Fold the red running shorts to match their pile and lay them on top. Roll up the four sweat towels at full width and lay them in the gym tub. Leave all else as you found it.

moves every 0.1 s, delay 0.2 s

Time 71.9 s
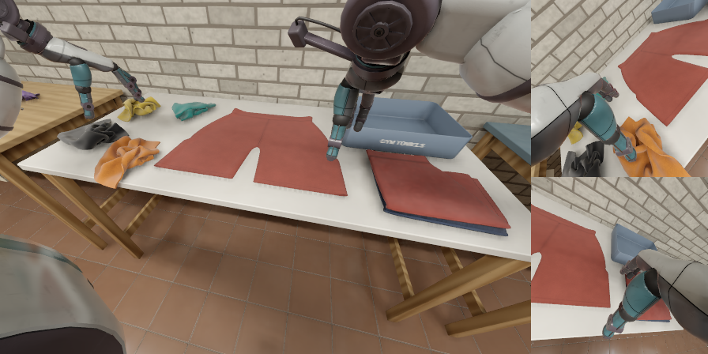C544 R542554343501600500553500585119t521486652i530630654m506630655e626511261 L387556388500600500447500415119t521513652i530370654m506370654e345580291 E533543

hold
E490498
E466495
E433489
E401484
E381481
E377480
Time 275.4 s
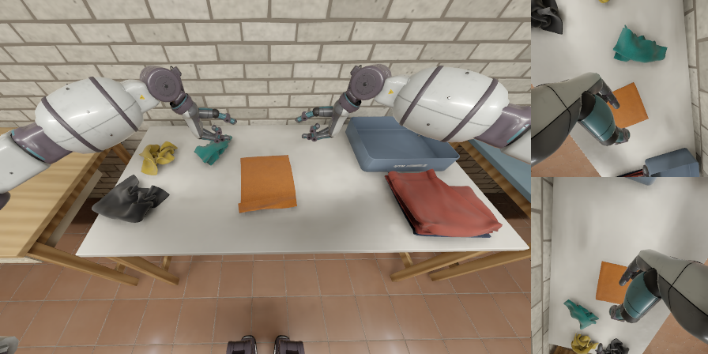C552 R533611398413544523544590498033t521521653i522595655m508554593e644558301 L462611394586544526544410504034t521479653i521405655m509446593e358572292 E500552

R498523517523480489500 L502523514523517512500
R498523516523479490500 L502522513522518511500
R497523514522480490500 L503523512521518510500
R497523512521480491500 L502523510521517510500
R495523508519480492500e497508500 L502522507520517509500
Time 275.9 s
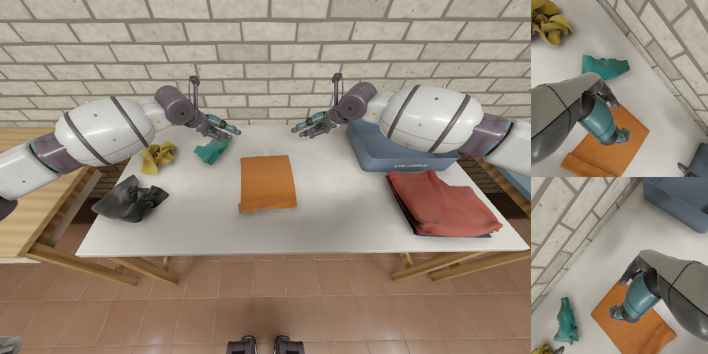C552 R532623407417555510551567554033t521521653i522595655m508554593e641562302 L463622401582555518556433450034t521479653i521405655m509446593e359575291 E500552

R496522506519480493500e497507500 L502522505518517509500
R495521504519479493500 L502522504517518509500
R496522502518478494500 L502522503517519508500
R495522502517478496500 L503521502518519506500
R495522502517479497500e494499507 L503522501517518505500
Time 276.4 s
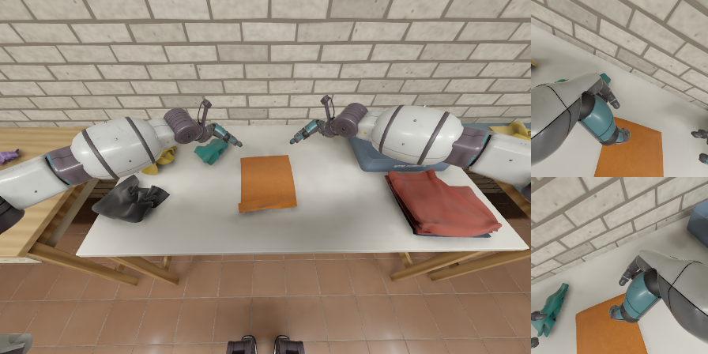C552 R530635411424565501530533590033t521521653i522595655m508554593e639567303 L464635405575565511542467415034t521479653i521405655m509446593e359579290 E500552

R496521501514482499500 L503521500513515503500
R497518502510487501500 L503519501510512500500
R498519501507491501500 L504519500508509499500
R497522500505494501500 L505522499505505500500
R497523499503497501500 L506523499502502500500
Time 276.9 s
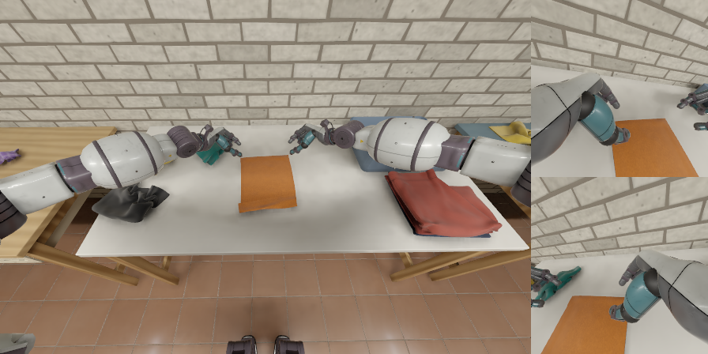C552 R527646411429570493496506600033t521521653i522595655m508554593e636568306 L466645406571570507515495401034t521479653i521405655m509446593e360581290 E500552

R496524498502499501500 L506524499
R495520498 L505520499
R497512499 L503512498
hold
hold
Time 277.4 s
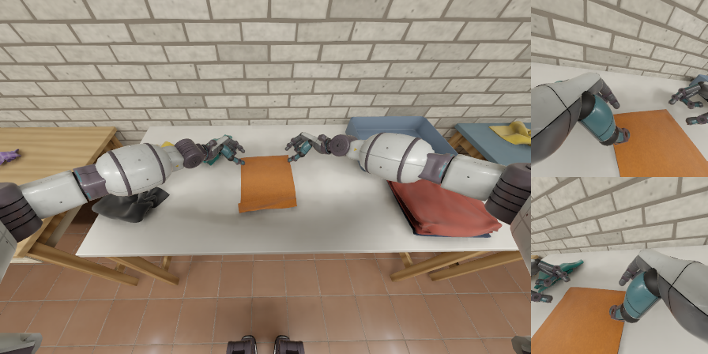C552 R525657411428570493490500599033t521521653i522595655m508554593e632580304 L469657405572569506509499400034t521479653i521405655m509446593e363587290 E500552

hold
hold
L500500501
hold
L500500501
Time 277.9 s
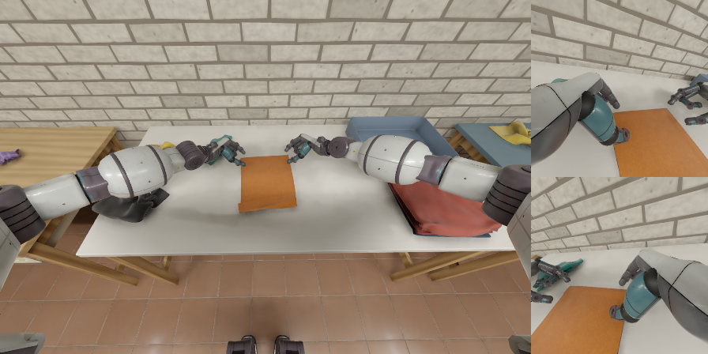C552 R525658411428569493490500600033t521521653i522595655m508554593e632581304 L469658405572569507510500400034t521479653i521405655m509446593e364588290 E500552

hold
L500500500501500500500
L500500500
hold
R500504501 L499504501
R500510502 L498510502
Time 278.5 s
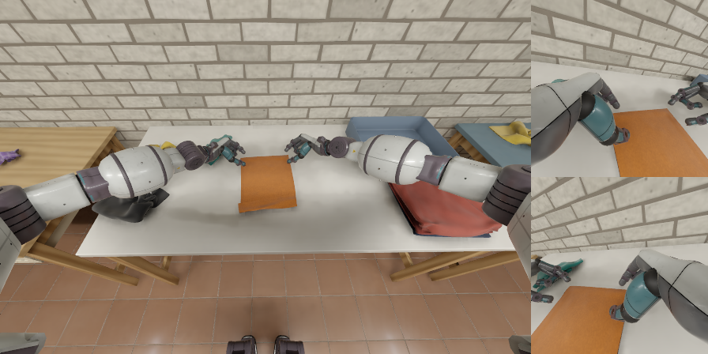C552 R525658411428569493490500600033t521521653i522595655m508554593e632581304 L469658405572569507510500400034t521479653i521405655m509446593e364588290 E500552

R500514502499499500500 L498514503
R501513503 L497514504
R500510503 L498511503e503500504
R500508502 L499508502e503500503
R500504501 L499504501e502501501
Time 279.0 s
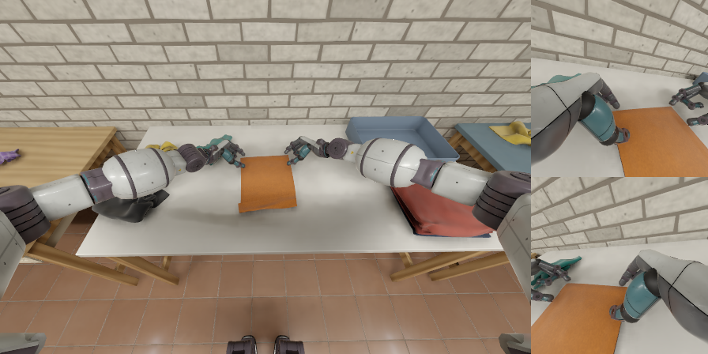C552 R525663411428569492489501599033t521521653i522595655m508554593e630586303 L468663406572569507510500400034t521479653i521405655m509446593e365589291 E500552

L499501501500499500500e501501500
L500501500e500501500
Le500501500
hold
hold
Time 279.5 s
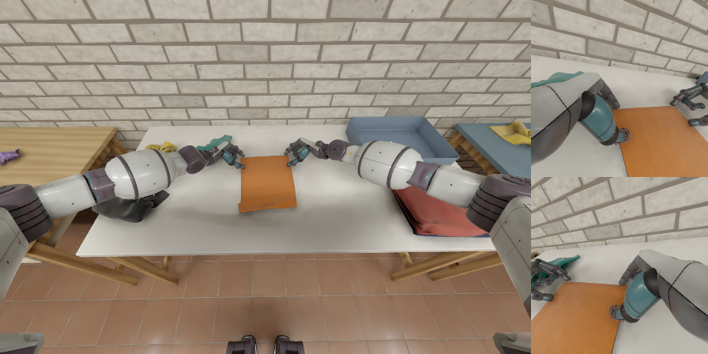C552 R525665412428569492489501599033t521521653i522595655m508554593e629588303 L468665407572569508511500401034t521479653i521405655m509446593e366589292 E500552

R500501500 L501501500
R498503499 L502502500
R497504499 L502503500
R497504500 L502503500
R497504500t500499501
Rt499500501i499499500 L501503501t498498500i500502500
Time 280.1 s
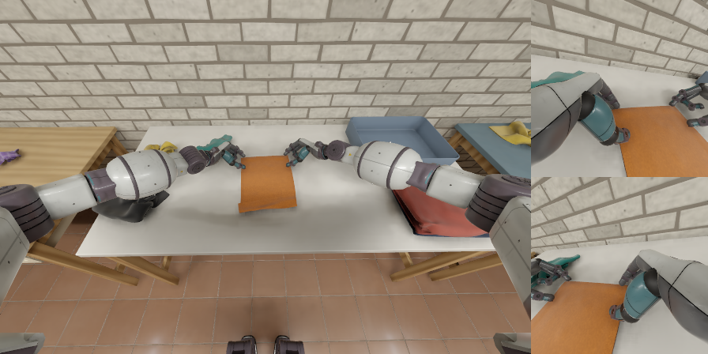C552 R525666412428569492489501599033t522521653i522595655m508554593e629588304 L468666407572569508511500401034t522479653i521405655m509446593e366590292 E500552

Rt499502500i500497500 L501503501t499497500i501503500
R498504500t499514498i501486498m500500497 L501503501t500486498i502514498m500500497
Rt500525495i503475495m500499496 L501503501t500476495i503523495m500501496
Rt500526494i503475494 L501503501t500475495i503523495m500501496
R499503501t499514497i502488498m500500496 L501503501t498487497i501510498m500500496
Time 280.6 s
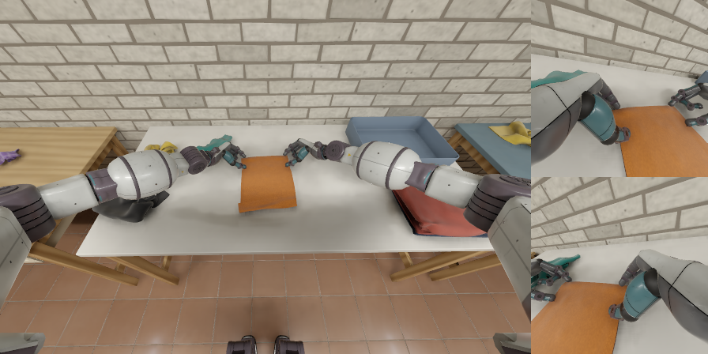C552 R524666412428569492490501599028t523524653i522591655m508554593e628588304 L469666407572569508510500401028t524476653i522409654m509446592e367590293 E500552

R498502501t498501500i500500501m500500496 Lt498499501i500499502m500500496
R498502500t497496502i499505502m500500496 L501502501t498505503i499495503m500500496
R498503500t497495502i499505502m500500496 Lt498506503i499495502m500500496
R498503500t497494502i499505502m500500496 L501503500t497505502m500500496
R498504500 L501504500i500498501m500499497
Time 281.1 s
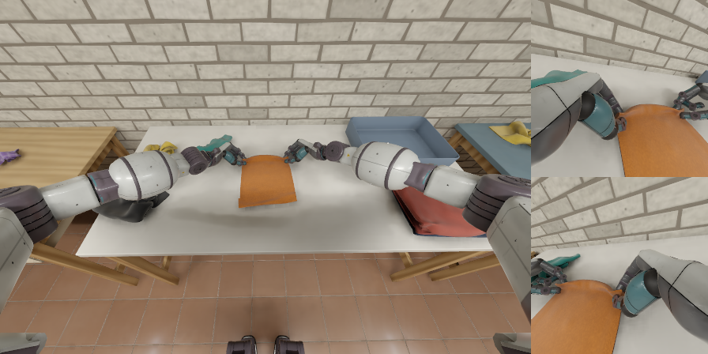C552 R523667412428569492489501599000t525544650i525572652m509554586e628589304 L470667407572569508510500401000t524456650i524425653m509446585e367591293 E500552

Rt497494502i499503501m500501499 Lt497504501i500499501m500499500
R498505499m500501502 L501505501t497505502i500498501m500500503
Rt497494502i499503501m500500504 Lm500500504
Rm500500503
Rt496494501i499504501m500500503 L501505500t496506501i499497500m500500503
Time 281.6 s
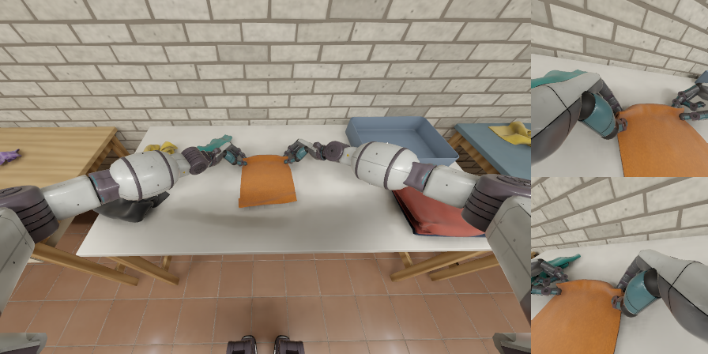C552 R523667412428569492490501599004t525541651i524576653m509555583e627589305 L470667408572569508511501401003t525458651i524423654m509445583e368591293 E500552

Rt497491501i499508501m500499504 Lt496510501i499493501m500500503
Rt496488501i498511501m500500507 Lt496513501i498490501
Rt496489501i498512501 Lt495513501i498490501m500500503
Rt495490501i498511501 Lt495512501i498491501m500500503
R499506501t495492501i498510501 Lt494510500i498492500
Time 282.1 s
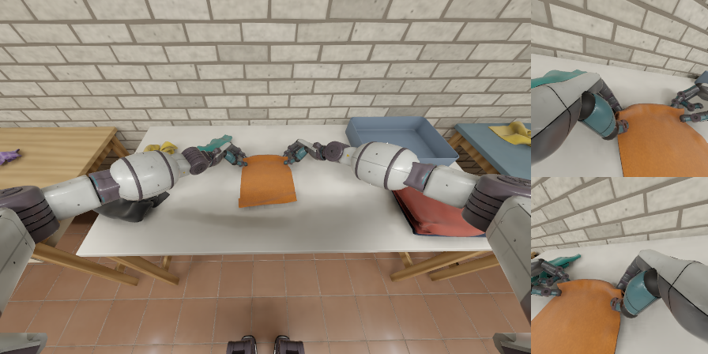C552 R523667412428569492490501599011t525535652i524580654m509554589e628589305 L470666408572569508511501401011t525463652i524419654m509446588e368591293 E500552

Rt495492501i498510501 Lt494509500i498493500m500500503
Rt494493500 Lt493508500i498493500
Rt494494500i498508501 L500506501
Lt496500500i500499500
Rt496501500i499502500 L500507501t498491499i501508499m500500498
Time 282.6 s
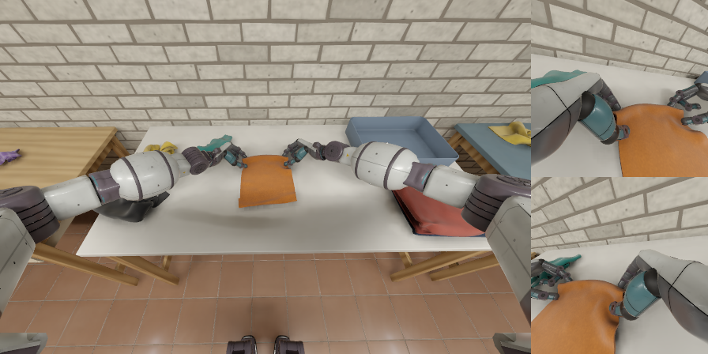C552 R523666412428569492490500599023t524527653i523588654m509554593e627589305 L470666408572569508511501401024t524473653i522411654m509446592e368591293 E500552

Rt498508499i500494499m500500498 Lt499482497i502517497m500501496
Rt499515498i501488498m500499496 Lt499474494i503525494
Rt499520495i502482496 Lt499478494i503520494m500500496
R500506500t500527492i504475493m500500496 Lt497486496i502512496m500500496
Rt499520494m500500496 L501503502t496495500i500503500m500500496
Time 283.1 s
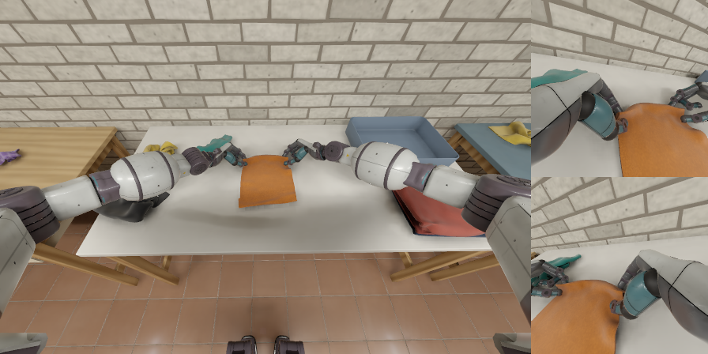C552 R523666412428569492490501599012t525535652i523582653m509554590e627589305 L470667407572569508510500401000t527455649i525430650m509447589e368591293 E500552

R499503501t497509498i501493498m500500496 L501504501t496501501i500499501m500500496
R498504501t497503500i500498500m500500496 Lt496503502i499498502m500500496
Rt496499501i499501501m500500496 L501505501t496504502i500498502m500500496
R498505500t496497502i499502502m500500496 Lt496506502i500497502m500499497
Rt496496502i499503502m500500497 L501506500t496505502m500499499
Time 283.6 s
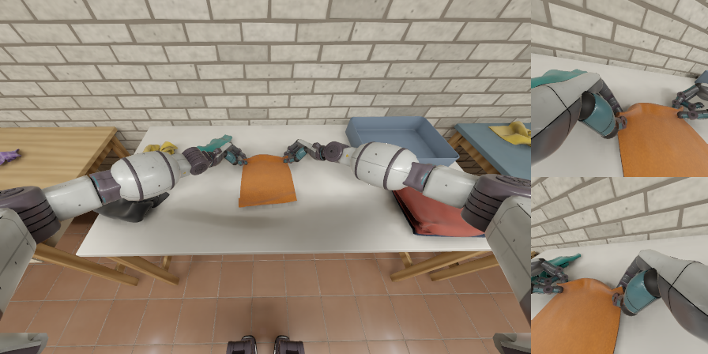C552 R523667412428569492489501599000t526547650i525572652m509554584e627589305 L470667408572569508511501401000t526454650i524427652m509446582e368592293 E500552

Rt496495502m500501498 Li499498501m500499501
Rt496494501i499504501m500501501 L501507500t496505502i499497501m500500504
R498507500t496492502i499507502m500500506 Lt496508502i499495501m500500503
Rt496489502i499508502m500500511 Lt496510502i499493501m499501508
R499507500t496489502i499509502 Lt495511502i498492501m499500505
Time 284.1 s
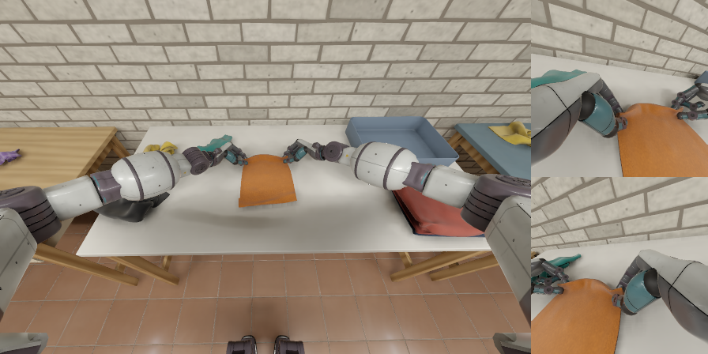C552 R522667412428569492490500599000t525545651i524573653m509555581e627589305 L471667408572569508511501401000t526455652i524426654m509445583e368592293 E500552

Rt495489502i498509502m500500506 Lt494511501i498492501m500500504
Rt494490502i498510502m500500503 L500507501t493511501i498492501m500500503
Rt494491502i498510502 Lt492510501i498492501m500500503
R500507500t494496501i498506501 Lt493505501i499495501m500500504
Rt496504499i500498499 Lt496502501i500499501
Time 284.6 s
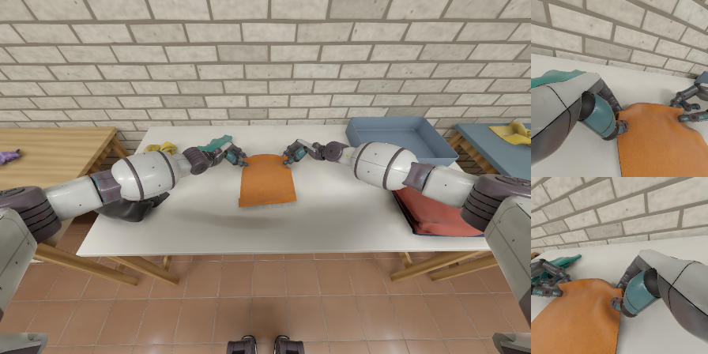C552 R522666413428569492490500599010t525536653i524579654m509554592e627589305 L471666408572569508511501401011t525464653i523419654m509446591e368592294 E500552

Rt497513497i501489497m500500497 Lt497492498i501507498m500499500
Rt499520494i503481494m500499496 Lt498480494i503519494m500500496
Rt499524492i504478492 Lt500469489i505530489
Rt499522491i504480492m500500496 Li504522491m500500496
Rt498522491i503480492m500500496 Lt498479492i503519492m500500496
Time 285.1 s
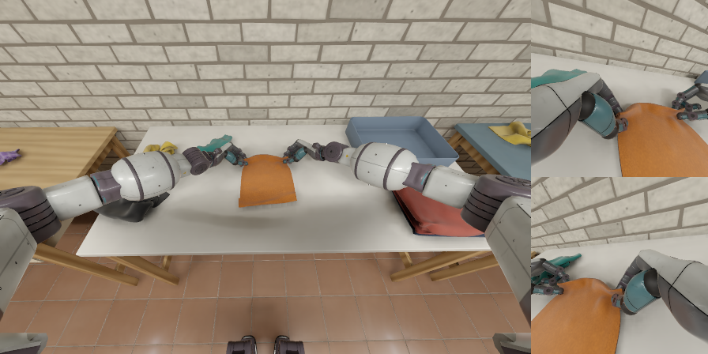C552 R522667412428569492489501599000t527546651i525569652m509554590e627589305 L471667408572569508510500401000t527454650i525430651m509446590e368592293 E500552

R499505502t498522491i503479491m500500496 Lt498478492i503520492m500500496
Rt498524491i503478491m500500496 L501505501t498478491m500500496
R499506501m500500496 L501506501t498477491i503522491m500500496
Rt498525490i503477490m500500496 Lt498476490i502524490m500500496
R499507500i504476490m500501497 Lm500500496
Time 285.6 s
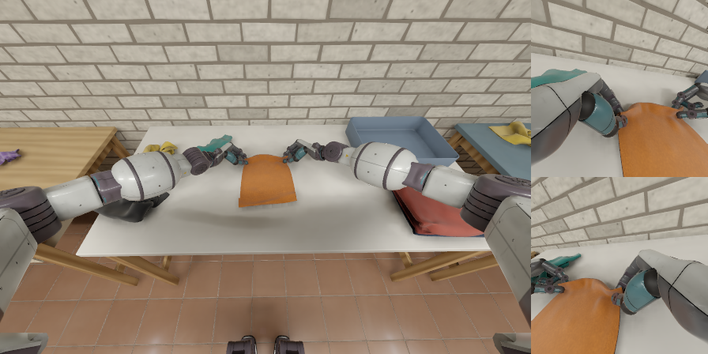C552 R522667412428569492489501599000t527547651i525569652m509554583e627589305 L471667408572569508511500401000t528452651i527430652m509446584e368592293 E500552

L500507501m500499497
Rt497526490i501475489m500501498 L501506501t497475490i500525489m500499498
Rt497526489m500501499
Rt497527489i499475488m500501499
R499507500i502474488 L502506501t496474489i499526488
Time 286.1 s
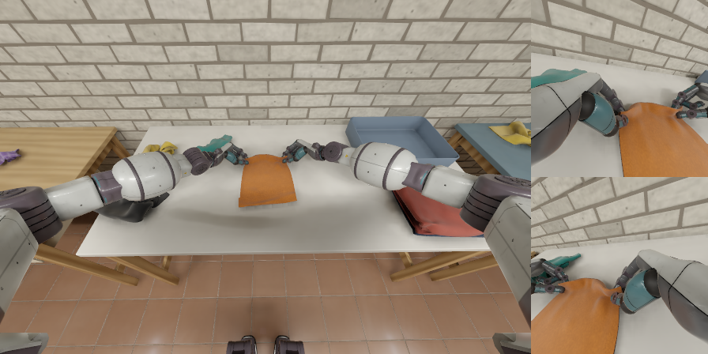C552 R522667412428569492489501599000t528547652i529569653m509555579e627589305 L471667408572569508511500401000t529452651i530430653m509445579e368592293 E500552

hold
hold
hold
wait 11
R499501499498503499500 L499502499497498501500
R499495497495506500500 L499495497493495500500
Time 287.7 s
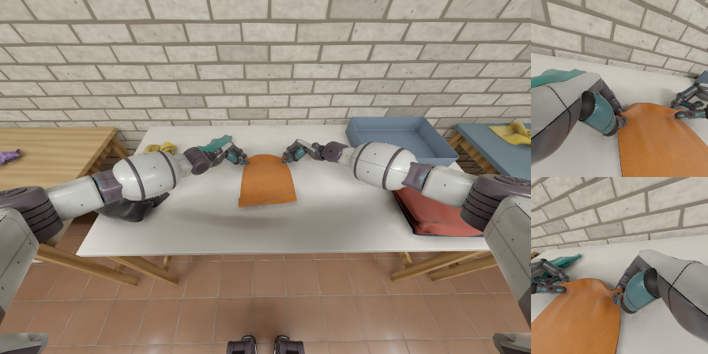C552 R522667412428569492489501599000t526547651i526570653m509556579e627589305 L472667408572569508511501401000t527452651i526430653m509445579e369592294 E500552

R500490495494507501500e507465511 L500489497493494499500t499474489i503527488
R500485494494507501500t499524490i503476489e508478503 L500485496494494498500
R501482493493508501500t499521492i503479491e509491495 L500484494493493498500t499473489
R501484493492508501500t499522491i501477490 L500484493493493498500t499475490i503524489
R501483494492507502500t500525490i499475489 L500483494493494496500t500472488i504527487
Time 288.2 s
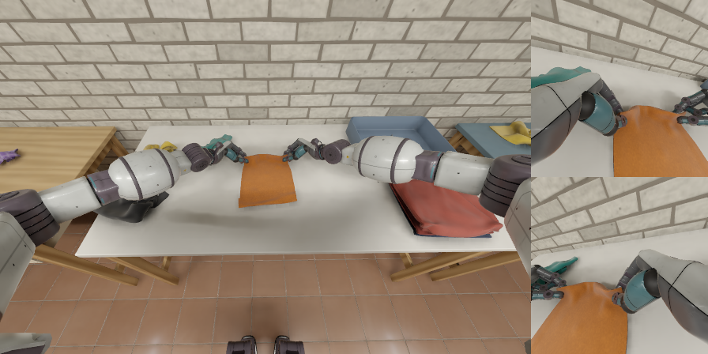C552 R522661409427568494501510600000t526548652i530570654m509556579e631577307 L471662406573568507520489403000t526452652i526431654m509445579e367593290 E500552

R501485493492507504500t503526489i503473488 L499485494492494495500t500472488i504528487
R500484493491507505500t504527489 L499484494492493495500
R500482492491507505500 L500482493492493495500t500478491i504522491m500499499
R501480491491508504500t504524490i504476489 L500481492491494494500t499484494i502516494
R501481491490508504500t504527488i504472487 L500480492491494494500t500481493i503520492
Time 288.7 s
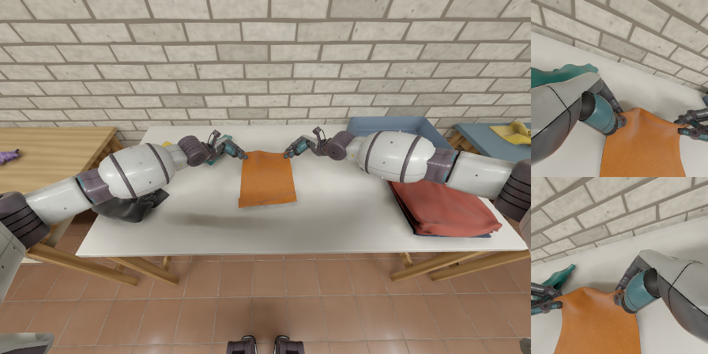C552 R522651406422562494513526596000t521548652i525569654m509556579e636575303 L471652402578563508531474408000t525452652i525430654m509445579e363591287 E500552

R500478490490507504500t504525490i504475489 L500478491490493495500t499487495i502514495
R500475489489507505500t504527488i504472487 L499476490490493495500t499488496i502512496
R500471487489507505500t504525490i504475489 L499471489490493494500t499487495i502513495
R501468485488507504500t505528488i505472487e510483495 L499468487489493494500t499488496i502512496
R501466484487507504500e510480495 L500465486488493494500t500485495i503515495
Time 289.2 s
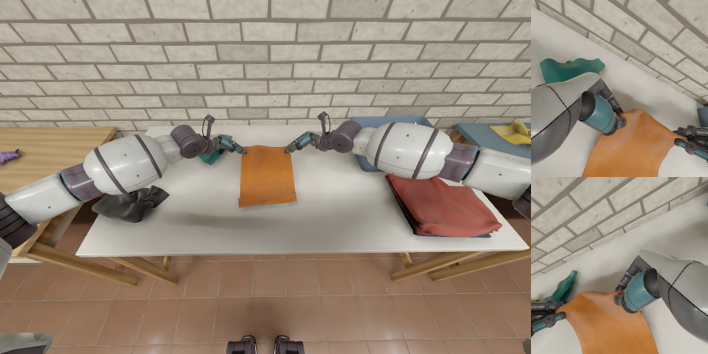C552 R522640401417555496524542587000t520548652i525569654m509556579e640572300 L471640398582556509538457418000t523452652i524430654m509444578e360588286 E500552

R501466483487508504500t505525490i505475489e510482494 L499465485487494495500t501482493i503518493
R501466483486508504500t505528488i504472487e509484494 L499466485486494495500t502478491i504521491
R501466484486507505500e508484496 L500466486486493494500t502475490i504524490
R501466485485507505500 L500466486486493494500t503472488i505527488e494483502
R500469484484507505500t505529488 L500468486485494494500t502471487i503528486
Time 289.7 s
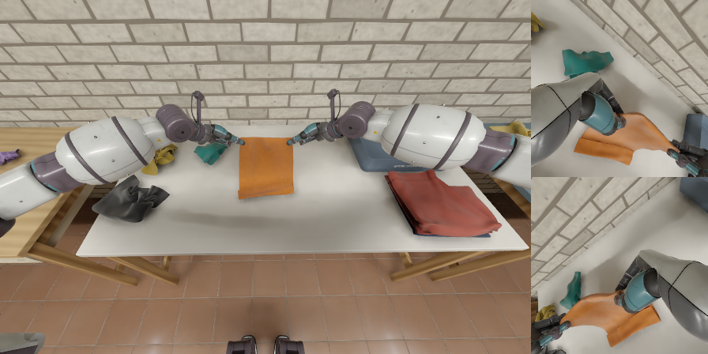C552 R523622393412548497532563571000t520548652i525569654m509556579e646564297 L471622391587548509542436435000t523452652i525431654m509444578e356581285 E500552

R500469486484507505500 L499469488485494494500t502470487
R501474487484506504500 L499475489484494494500i505528487
R500477490483506505500 L500477491484494494500
R500481492482506505500 L500481493483494494500
R500488494482506505500 L500488495482494494500
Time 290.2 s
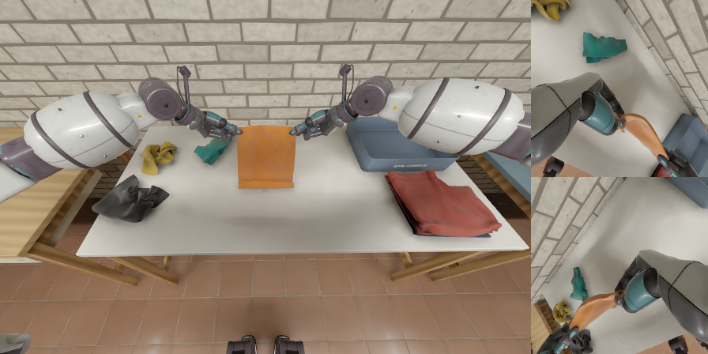C552 R524605385408539498534583545000t519548652i526568654m509556579e649556295 L472605383591539510540417461000t522452652i526431654m509444578e353573285 E500552

R500493497482506505500 L500492498482495493500
R500498499481506505500 L500497500482495493500
R499500500481506505500 L500500500481494494500t505469487
R500500501481505504500i504472487 L500501500481494495500
R500500501480505503500e491498512 L500500501481494496500
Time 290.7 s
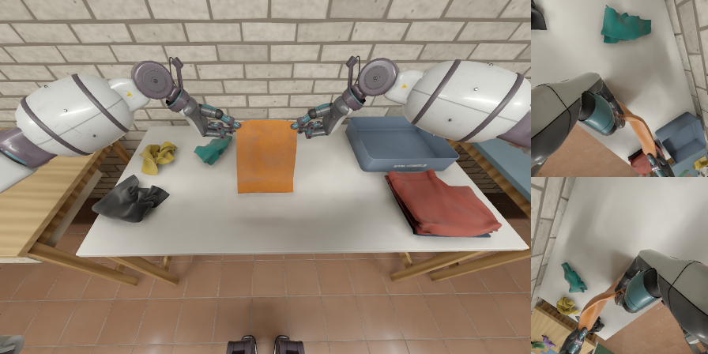C552 R524598381405530498530595510000t518548652i526568654m509556579e647555297 L472598381595531510531405494000t520453652i525432654m509444578e355572288 E500552

R500501500479505501500 L500501501480495497500
R500501501479505500500 L500501500479495498500e509497512
R500501501479505500500t508529488 L500500500479495498500i505528487
R500501500479505500500 L500500501479495498500
R500501500479505500500 L500502500479495499500
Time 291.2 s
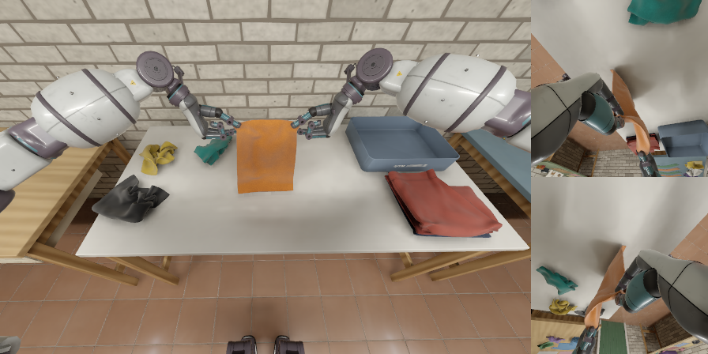C552 R524598382404526499526592471000t517548652i525568654m509556579e643554303 L472598381596527511522408532000t518452652i525432654m509444578e359572293 E500552

R499501500479505500500 L500500500479494499500
R499500500478505500500 L500499500478494498500
R500501500479505500500 L500501500479495498500
R500500501487503500500 L500501501487497499500
R500500500t509529488
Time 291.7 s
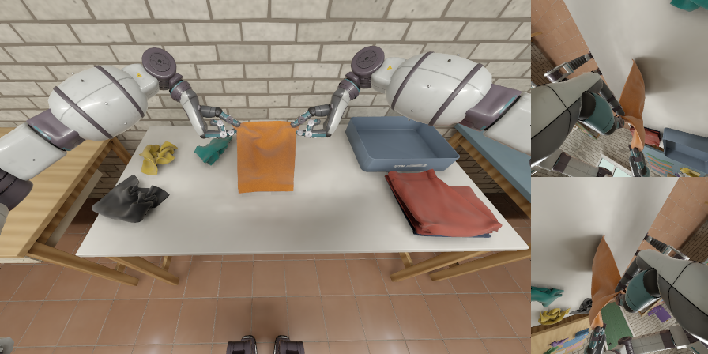C552 R523598382404527498521573435000t516548652i525567654m509556579e636556309 L472598381596527511513428568000t518453652i526433654m509444578e364573299 E500552

Rt508527489i504475488 Lt507471488i503525488
Rt508520493i503481492m500500499 Lt506478492i502518492
Rt507513496i501488495m500501498 Lt505485495i500512495m500500499
Rt507512497i501489496m500500499 Lt505486496i500511496
Rt507513497 Lm500501500
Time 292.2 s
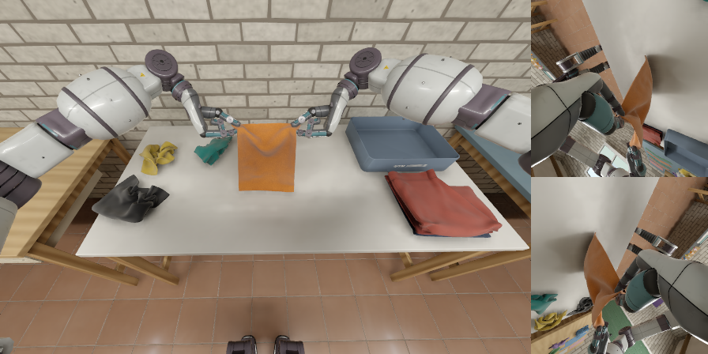C552 R524598382404527498520565426000t516548652i526567654m509556578e635556310 L472598381596527510510436576000t518452652i527433654m509444578e366574300 E500552

Rm500500501 Lm500500501
Rm500500501
Ri501487495
hold
Rt507513496
